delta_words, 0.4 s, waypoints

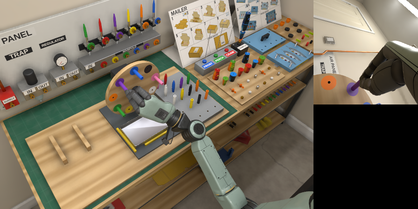R -76 672 656, -67 -5 74, -50 -70 -50, 0, tips 18 51 148, 23 61 150, 8 53 80, -13 49 72. Base. Camera 1732, 2 74 67, 100 -3 0

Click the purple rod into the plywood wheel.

R left 1 away 1 tipaway 0t502510497i502487495m500501496r500501497 B500500500
